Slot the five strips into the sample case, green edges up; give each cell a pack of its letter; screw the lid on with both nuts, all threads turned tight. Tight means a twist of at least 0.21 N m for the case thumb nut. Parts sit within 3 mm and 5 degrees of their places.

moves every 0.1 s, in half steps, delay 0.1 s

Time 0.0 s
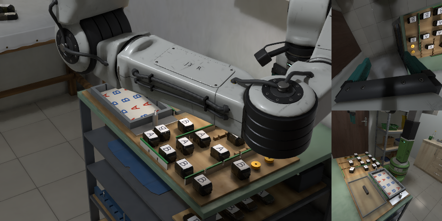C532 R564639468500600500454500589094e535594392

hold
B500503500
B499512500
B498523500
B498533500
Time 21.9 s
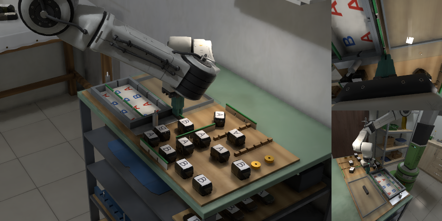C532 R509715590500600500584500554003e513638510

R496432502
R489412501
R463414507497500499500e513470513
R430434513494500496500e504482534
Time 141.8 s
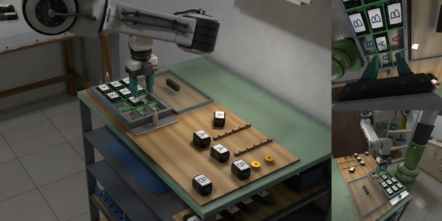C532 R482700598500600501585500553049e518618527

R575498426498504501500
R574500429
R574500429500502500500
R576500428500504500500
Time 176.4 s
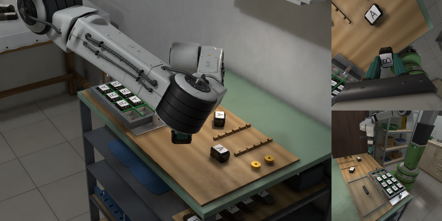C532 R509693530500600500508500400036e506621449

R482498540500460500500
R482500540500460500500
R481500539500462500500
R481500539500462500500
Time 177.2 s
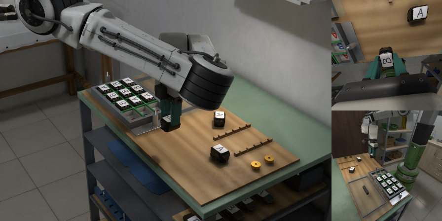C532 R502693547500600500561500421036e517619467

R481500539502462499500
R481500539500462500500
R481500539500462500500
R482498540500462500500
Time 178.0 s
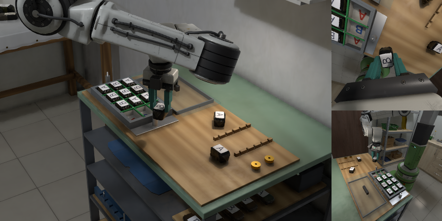C532 R494693564500600500594500466036e523616488

R483500538502462499500
R482498540502462499500
R482498540500462500500
R481500539500462500500
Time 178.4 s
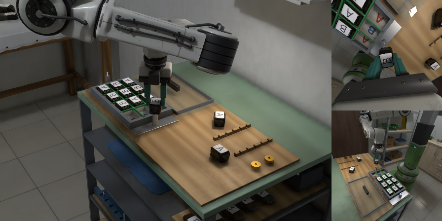C532 R491693572500600500600500493036e524615499

R481504539500460500500
R481504539500460500500
R481506539500462500500
R483510538500462500500
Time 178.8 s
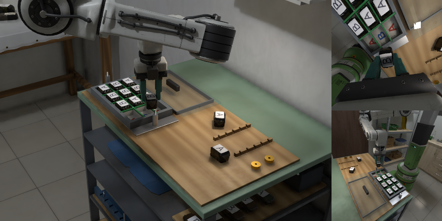C532 R487694580500600500598500522036e524614510

R484518539500462500500
R482524540501464502500
R484536530501474502500
R489542519502484499500
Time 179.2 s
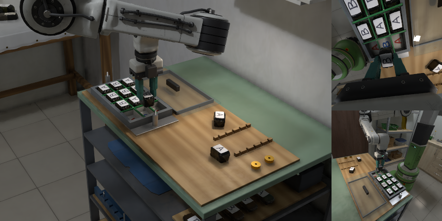C532 R484697589500600500588500548036e522614520

R494528510
R499510503
R500500500500500500500
hold
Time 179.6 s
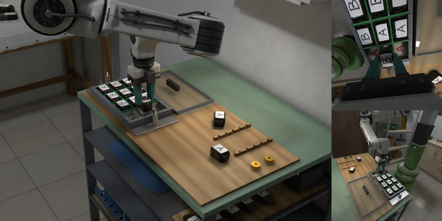C532 R482703591500600500584500554036e520617523

hold
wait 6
R500506500
R501514502
R500520500
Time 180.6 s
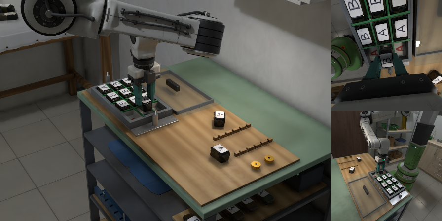C532 R482704591500600500584500554036e520618523

R500522500
R500524500
R500524500
R500518500
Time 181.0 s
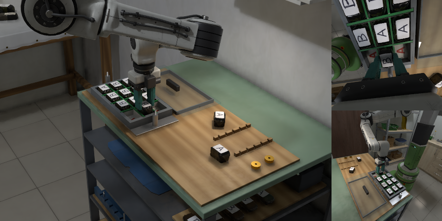C532 R482709592500600500584500554036e519620524

R500510500500500500503
hold
hold
R500500500
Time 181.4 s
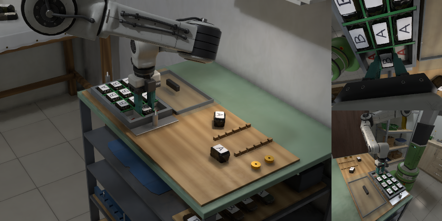C532 R482711592500600500584500554036e518622524

hold
hold
hold
hold
R500480500e504496494
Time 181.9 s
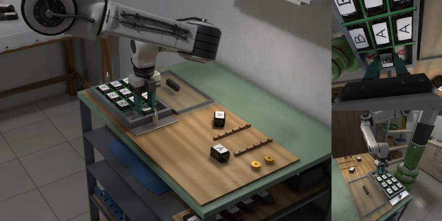C532 R482711592500600500584500554039e518622524

R506458499500502500510
R531446495500508500500
R561446492500516500500
R586462488500526500500
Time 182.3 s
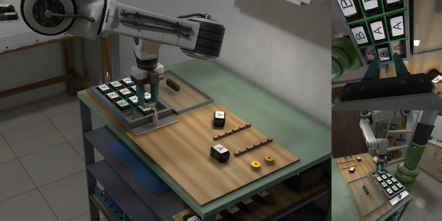C532 R487703591500600500586500551039e520618522

R597480487500532500500
R601494487500534500500
R601498487500534500500
R603498486500534500500
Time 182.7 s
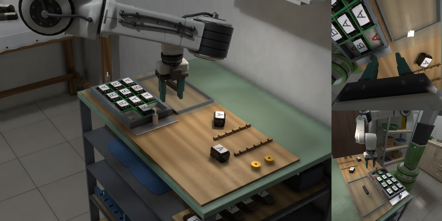C532 R507699588500600500595500530049e523614512

R603500486500534500500
R601502487500534500500
R599506488500534500500
R595518488499532498500
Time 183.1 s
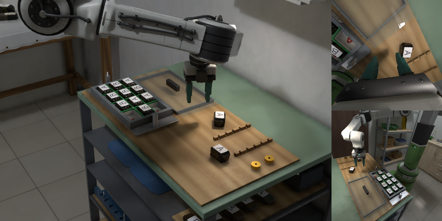C532 R528699585499600500600501505049e524614507

R584532489499528498500
R557538494502518499500
R528536497
R508522498
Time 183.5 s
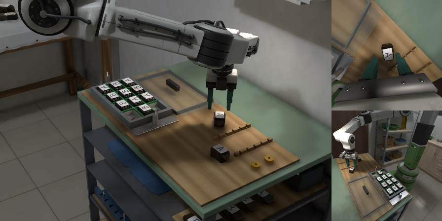C532 R543706583499600500599501488049e523617509

R502508499499500498500
hold
hold
hold
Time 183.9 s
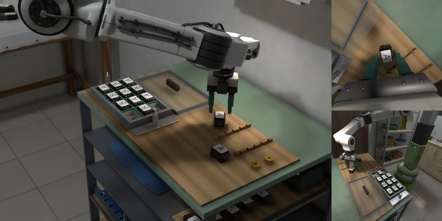C532 R544708583500600500599500488049e522619509

R500510500
R500522500500498500500
R498526501
R498522501
hold
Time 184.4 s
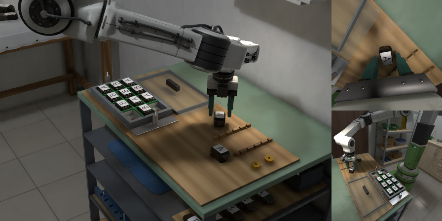C532 R544712583500600500599500489049e521621510

R500504500
hold
R500500500500500500485
hold
hold
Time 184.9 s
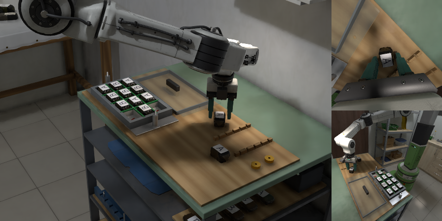C532 R544713583500600500599500489049e521622511

hold
hold
hold
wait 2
R498476501
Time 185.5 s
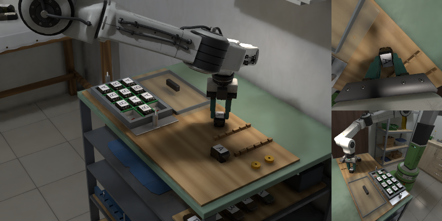C532 R544713583500600500599500489036e521622511

R496452500500504500500
R488444504500516500500
R479452506500528500500e507482487
R474464506500536500500
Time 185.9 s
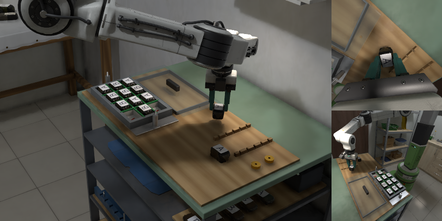C532 R542705584500600500598500481036e523618509

R474474506500538500500
R475484508500538500500
R475488508500538500500
R474490506500538500500
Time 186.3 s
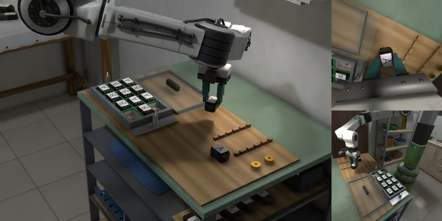C532 R537700585500600500589500455036e523616508

R474492506500538500500
R475494508500538500500
R473494509501538502500
R474494506500538500500
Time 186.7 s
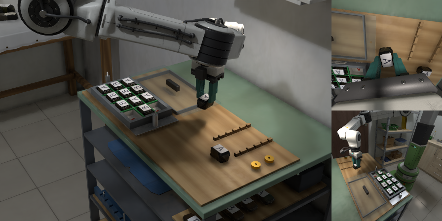C532 R531698587500600500573500432036e523616508

R474496506500540500500
R474496506498540501500
R474498506498538501500
R474498506500538500500
